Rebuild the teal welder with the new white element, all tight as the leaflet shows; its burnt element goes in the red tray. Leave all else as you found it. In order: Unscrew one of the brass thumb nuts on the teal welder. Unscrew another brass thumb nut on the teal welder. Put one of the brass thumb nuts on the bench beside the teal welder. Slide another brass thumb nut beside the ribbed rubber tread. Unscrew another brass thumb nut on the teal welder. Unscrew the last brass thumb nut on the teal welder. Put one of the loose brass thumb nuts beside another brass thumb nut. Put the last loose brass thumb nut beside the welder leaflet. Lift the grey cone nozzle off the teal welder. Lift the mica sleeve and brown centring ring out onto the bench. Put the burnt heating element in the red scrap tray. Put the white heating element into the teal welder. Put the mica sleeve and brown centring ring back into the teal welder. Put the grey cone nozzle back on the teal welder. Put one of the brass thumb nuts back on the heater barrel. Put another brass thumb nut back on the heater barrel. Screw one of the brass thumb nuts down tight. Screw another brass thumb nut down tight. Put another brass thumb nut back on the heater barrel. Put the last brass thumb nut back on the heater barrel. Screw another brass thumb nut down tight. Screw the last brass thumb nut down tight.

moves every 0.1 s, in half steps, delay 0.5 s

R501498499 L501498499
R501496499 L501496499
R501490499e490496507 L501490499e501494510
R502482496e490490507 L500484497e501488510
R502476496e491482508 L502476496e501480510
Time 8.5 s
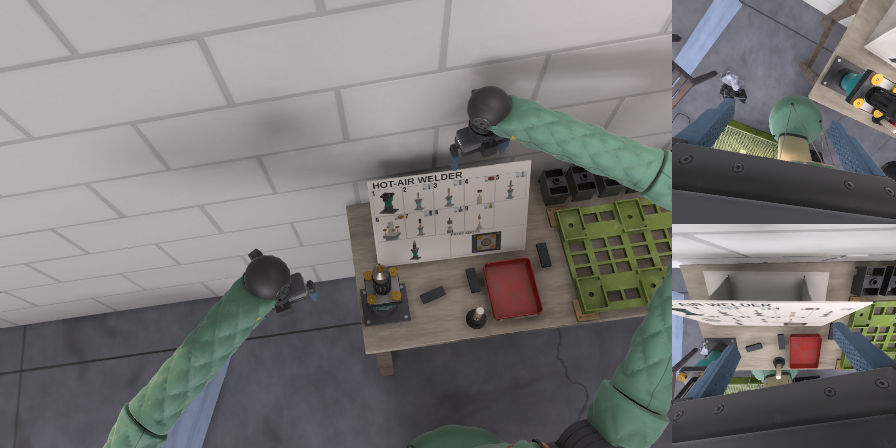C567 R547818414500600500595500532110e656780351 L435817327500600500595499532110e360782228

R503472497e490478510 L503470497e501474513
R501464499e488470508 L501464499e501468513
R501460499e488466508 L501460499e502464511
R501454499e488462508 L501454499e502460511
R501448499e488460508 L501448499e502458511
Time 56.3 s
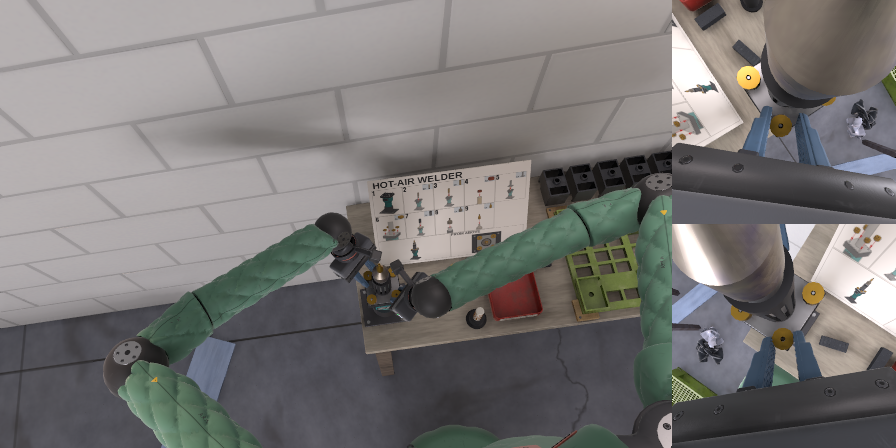C567 R496855341467590526562500578024e632787365 L478857354533591475438501422028e374767284

hold
hold
L500498497500500500484
hold
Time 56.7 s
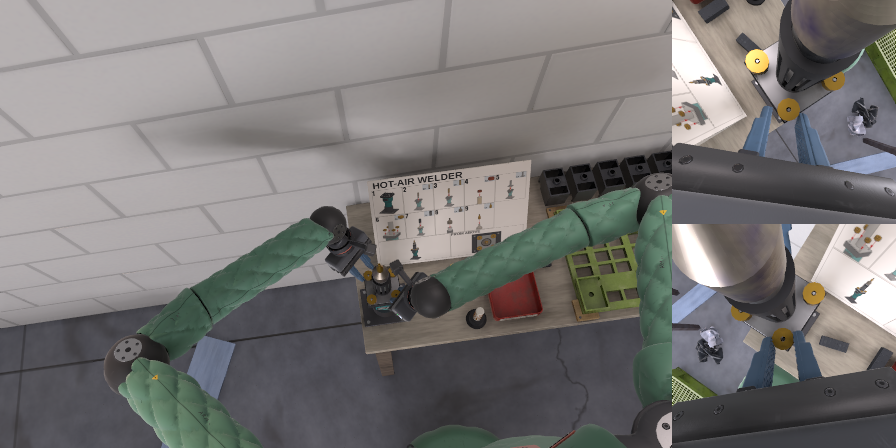C567 R496855341467591526562500578024e632787365 L476857357533591474438501422028e375766285

hold
hold
L501496499
L501490499
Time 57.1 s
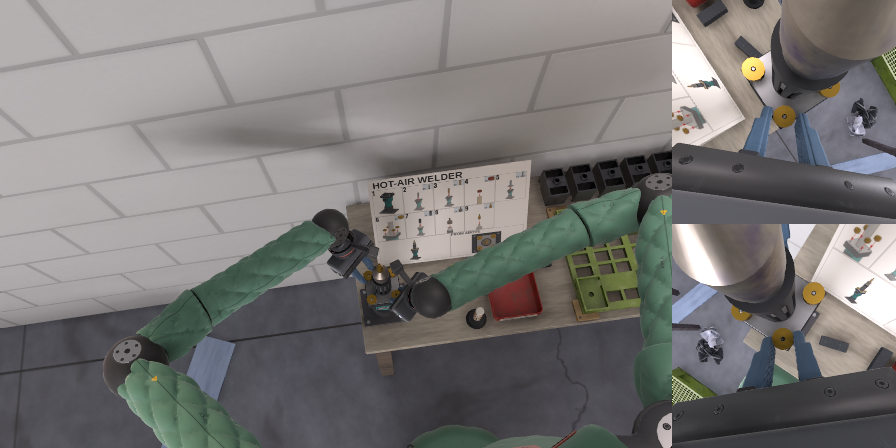C567 R496855341467590526562500578024e632787365 L477857355533591475438501422028e374766285

L501486499
L501488499
hold
hold
hold
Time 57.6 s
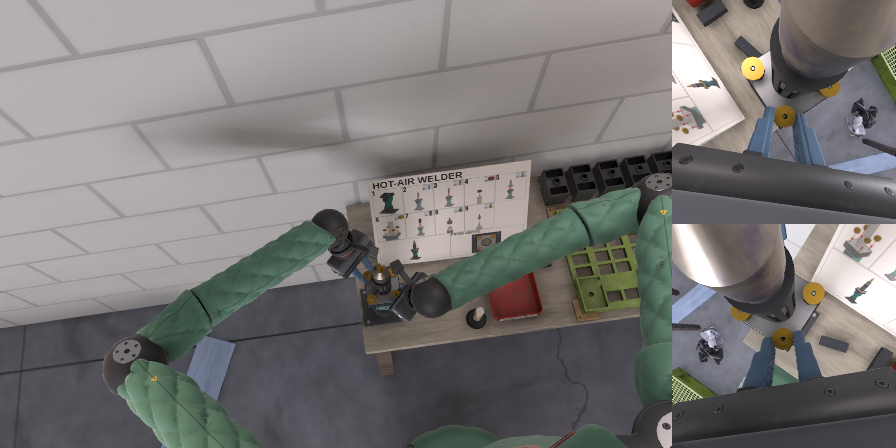C567 R496855341467591526562500578024e632787365 L477857355533591474438501422023e374766285

R503486497 L499486496
R510478496 L492474488
R533478488500498500500 L474474467500498500500
R555490479500494500500 L458486443500494500500e465490451
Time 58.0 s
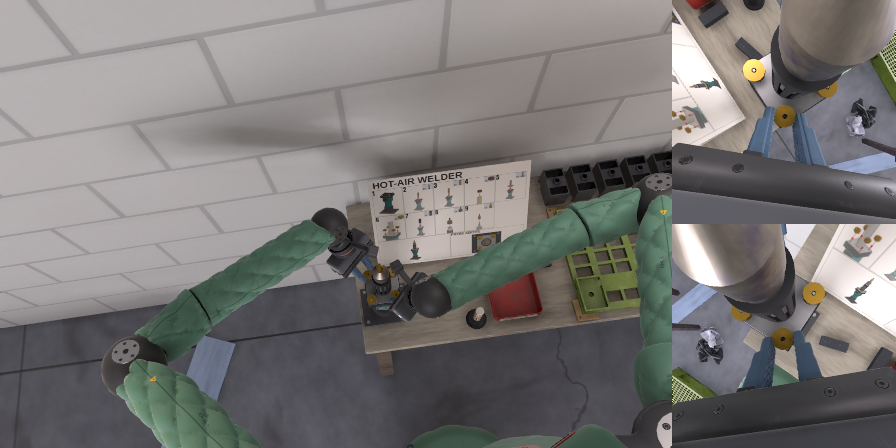C567 R496855341467591526562500578024e632787365 L477855355533591474438501422023e374765285

R566518477500490500500 L456514426500480500500e459502432
R567548478500488500500 L466540422500466500500e463516428
R556572484500486500500 L484566430499456499500
R539582491500486500500e533516477 L501578445499450499500
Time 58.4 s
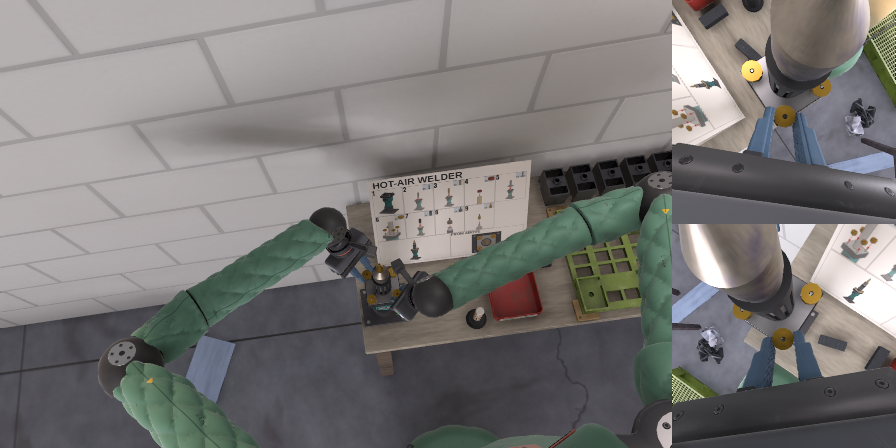C567 R497853341467591526562500578024e633786365 L476853354533591475438501422023e373764283

R526592495500484500500e518518484 L514588454499444501500
R518594499500484500500e509522486 L521592461500444500500
R511592498500486500500e498528489 L528590468501450499500
R509588497500488500500e492528491 L531590471500456500500
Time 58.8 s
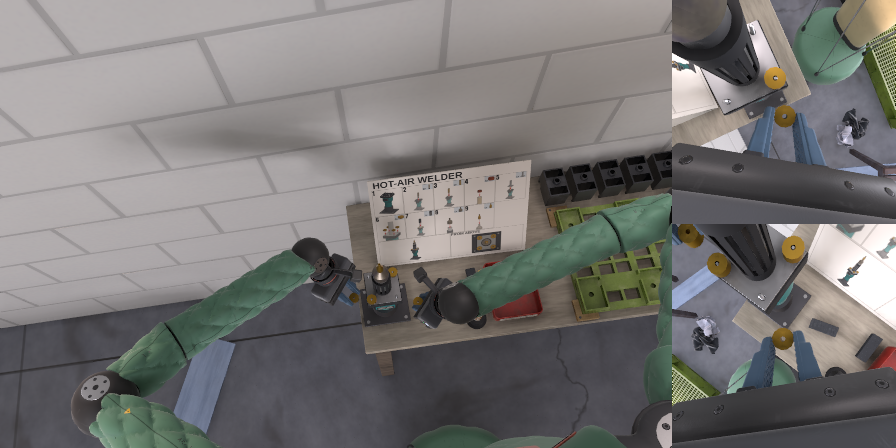C567 R510859336465590524556500583024e646785360 L467858339537591481453501412023e363764268

R504590499500490500500e485530492 L536592474500470500500
R501586501500492500500e482532492 L538590479501482501500
R501570501e482530492 L529576487
R501554499e483526494 L516564491
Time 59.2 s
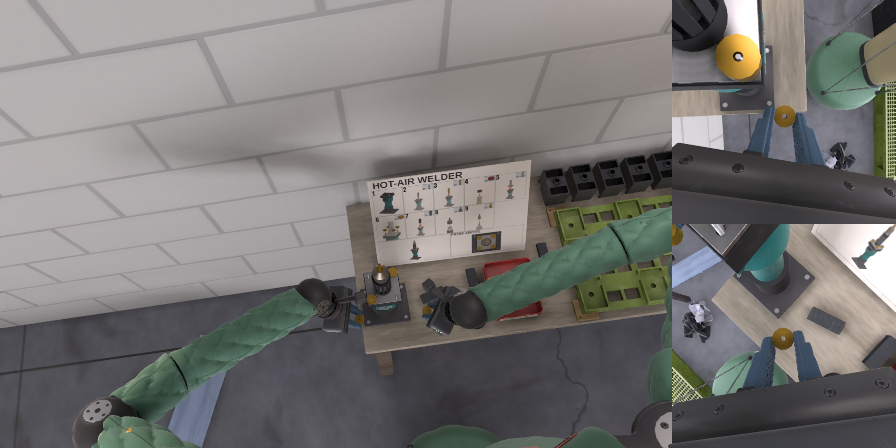C567 R515879336462591519546500589023e652790356 L470877330542591496491500400023e361773258

R501536499e487518495 L507544496500500500500
R501520499e490510498 L503526497
R501508499e493504501
R500502497501500501511e493500504 L500500497500500500511
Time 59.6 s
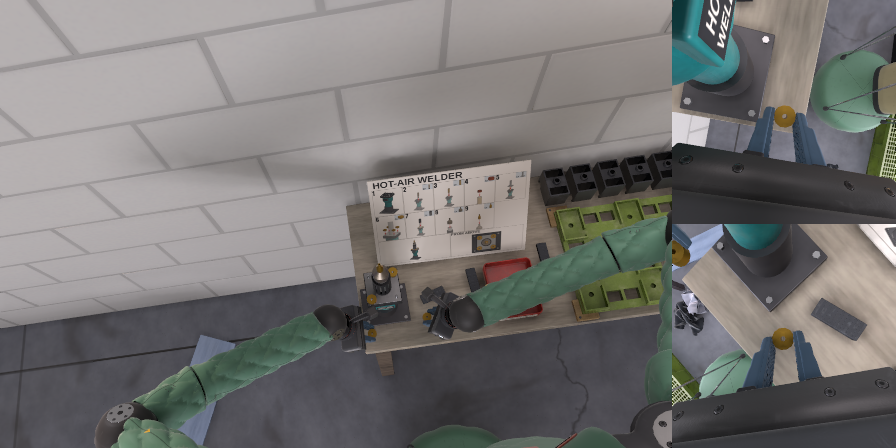C567 R516898336461591516540500592023e650797353 L477897325542591505511500401023e365786257

Re493498504
hold
R501498499 L501498499
hold
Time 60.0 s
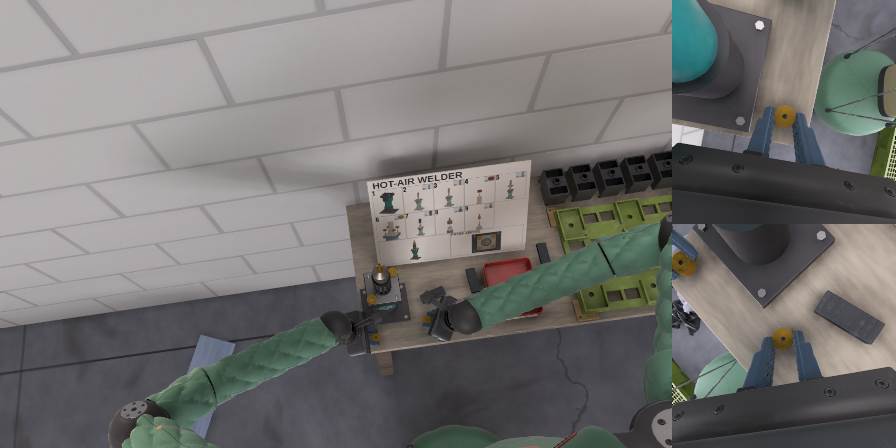C567 R516906336461591517540500592024e648801352 L479906325542591505511500401023e368792258

hold
hold
R501478499 L501480499
R501458501500498500500 L501458499
R502438514500492500500 L497434497
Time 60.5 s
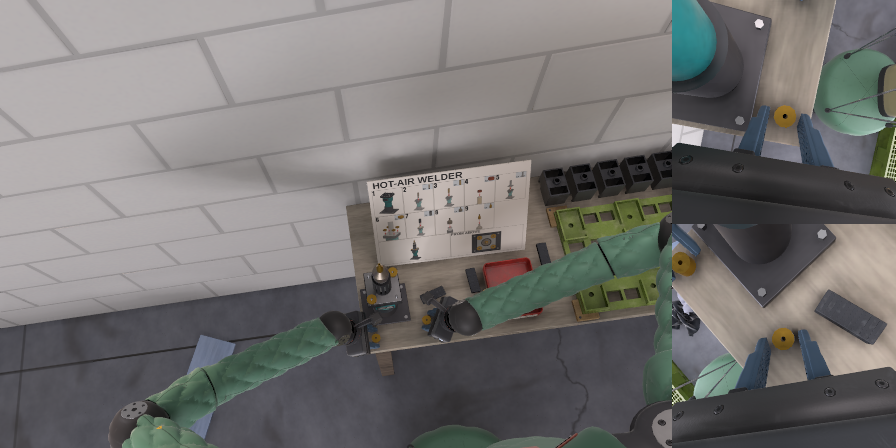C567 R516906336461590517540500592035e648801351 L478906325542591505511500401034e368792258

R503426524500484500500 L495420494500496500500
R503414535500474500500e500408544 L489406494500488500500
R500412538499464499500 L486402494500482500500
R496410542499456499500 L482398495500476500500
R491410541500452500497 L482398501500472500500e476458471
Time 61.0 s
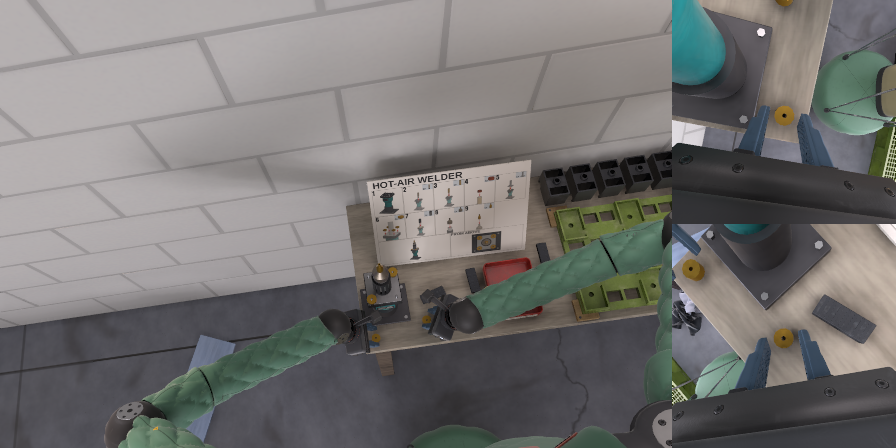C567 R516901337461590516539500592035e649799352 L478900325542591505511500401034e367790257

R487410542500450500500 L486400505500472500500e479458481
R483408543500448500500 L490400515500474500500e485462490
R474412540499452499500 L500410530500480500500e494468511
R465414541499454499500 L508420544500486500500
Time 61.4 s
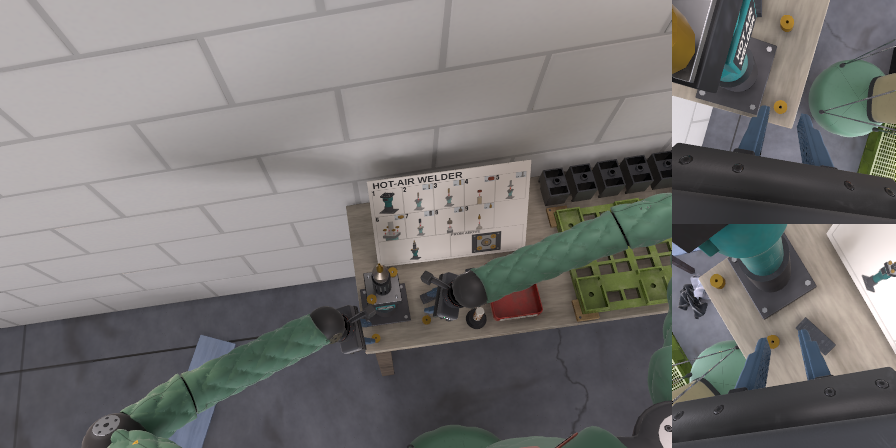C567 R516883345458591508518500598035e651782360 L476880324541591509522500402034e361782251

R449432534499460499500 L517454544
R435444527500468500500 L518480540500498500500
R442474511500482500500 L515498522
R455494498
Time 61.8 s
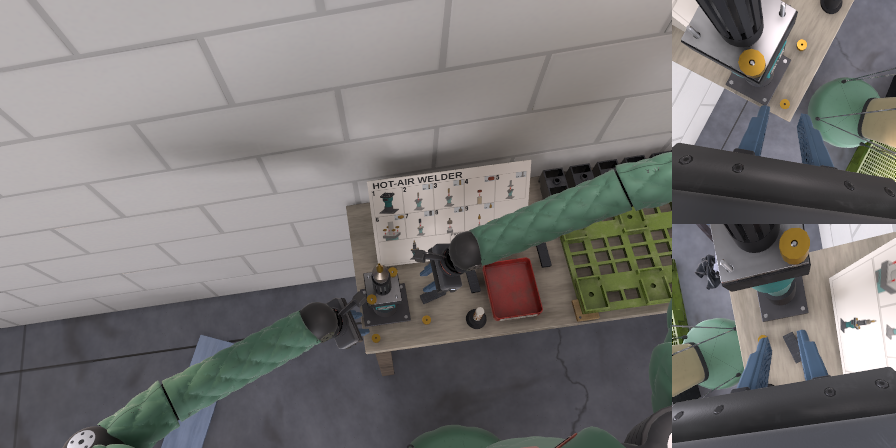C567 R513864354458590492481500598032e647756368 L472860326538591518541501409034e356773245

R478502494
R495498494
hold
hold
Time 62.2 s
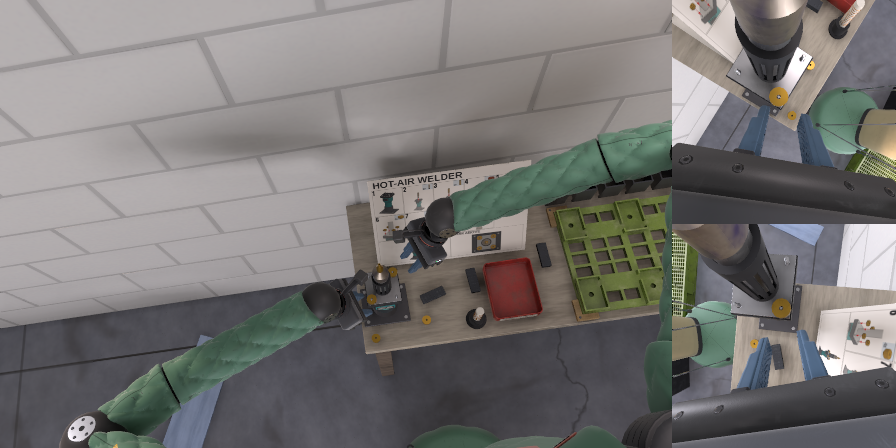C567 R501851361462591481457500590032e635741374 L475852336537591519545500411034e357770251

hold
hold
R503500500
hold
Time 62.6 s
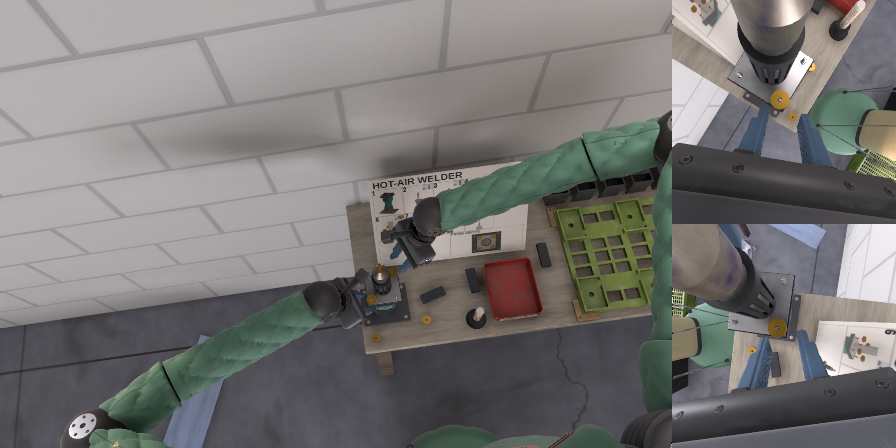C567 R496851360462591481456500590032e629742375 L475852336537591519545501410034e358770252

hold
hold
R496510490500498500500 L510512507
R489524483e470520506 L515524516499500499500
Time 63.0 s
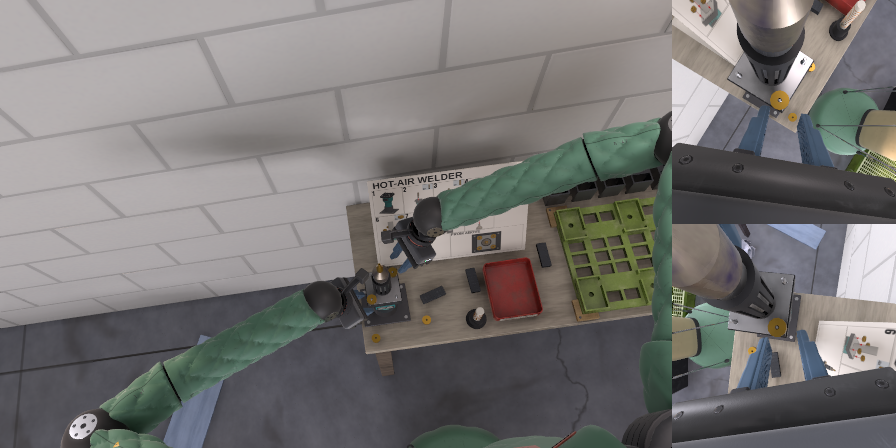C567 R497852361462591481456500590032e629742375 L476852336537591519545501410034e358770252

R488528481e467522506 L516528518
R492518486e476520503 L512520513
R498508489e483514502 L510510505
hold
hold
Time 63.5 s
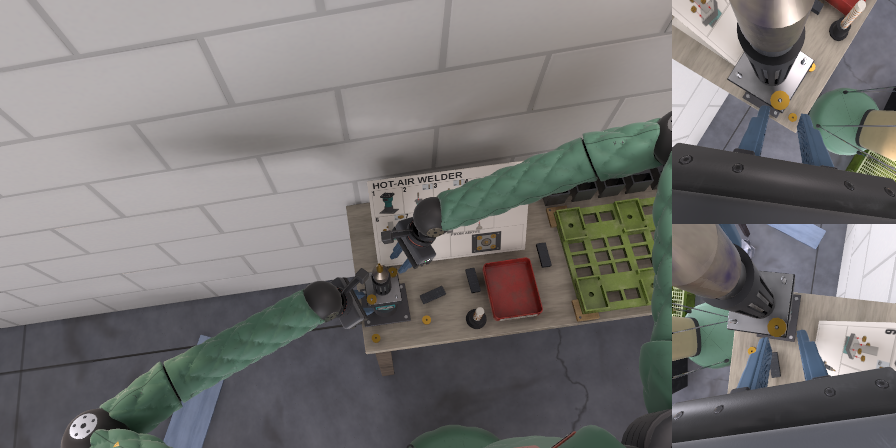C567 R496853360462591481455500589032e628743376 L476853336537591519545501411034e358771253

R503498497501500501481 L501496499501498501478
hold
L501498499500500500500
hold
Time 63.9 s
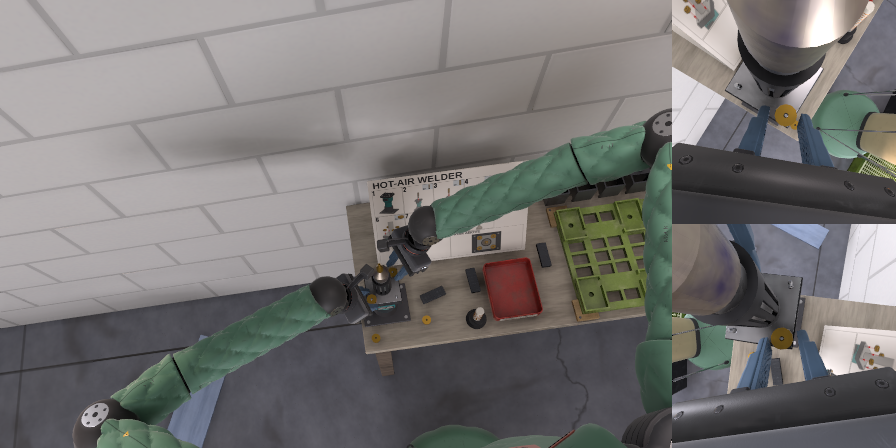C567 R494858357463591481455501589032e624745376 L478858340538591518545499410034e361774257

R503498497
hold
hold
R503498497500484500500 L503498497500484500500
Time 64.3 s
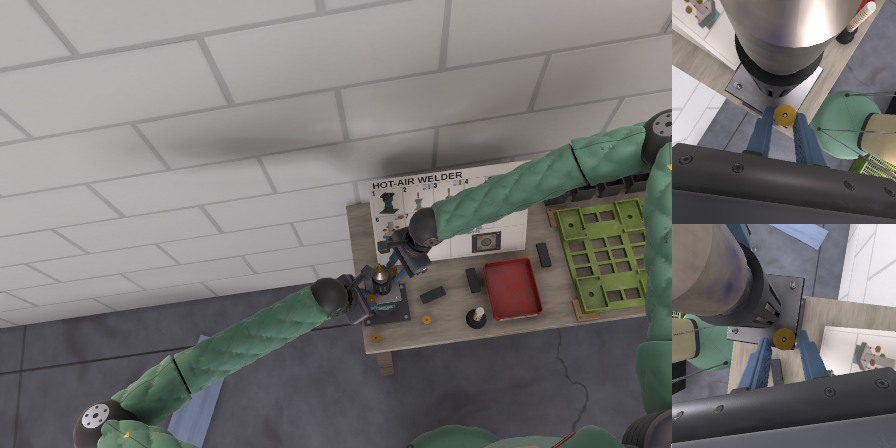C567 R494858357462591481455500589026e624745376 L478858339537591519545500411023e360774257

R503498497500468500500 L503498497500468500500
R503498497500460500500 L503498497499462499500
R503498497500460500500 L503498497499462499500
R503498497500460500500 L503498497500460500500
R503498497500464500510e473516503 L503498497500464500510e508520503
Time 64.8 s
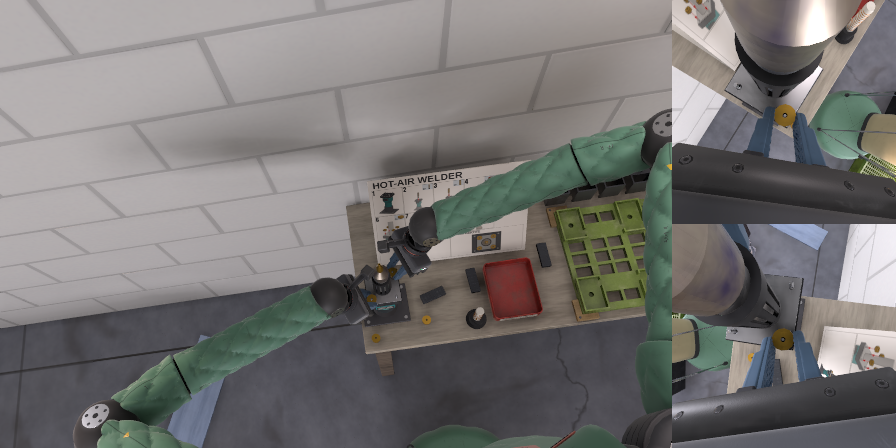C567 R494858357462591481454500589023e624745376 L478858339537591520546500411023e360774257

R503498497500476500505 L501498499500476500505
hold
hold
L504496499
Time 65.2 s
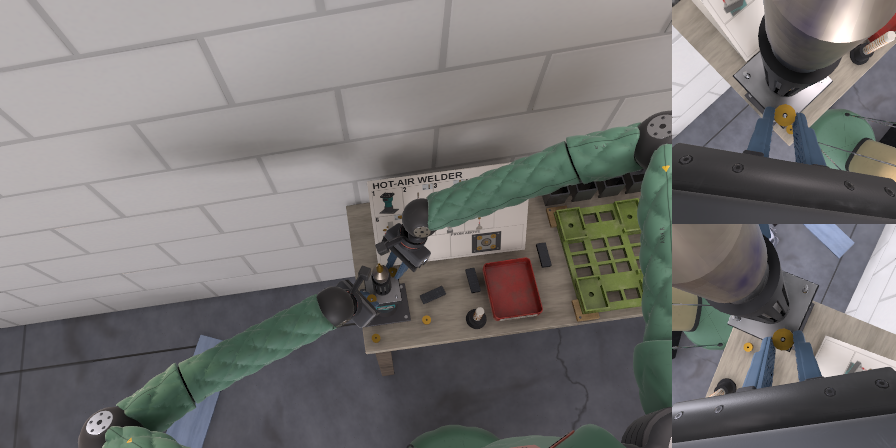C567 R494857357469590470431500572023e623747377 L479858339531590530569500428023e361779254

hold
R500498497 L504498502
R498496486 L507498510
R495496477 L511496520
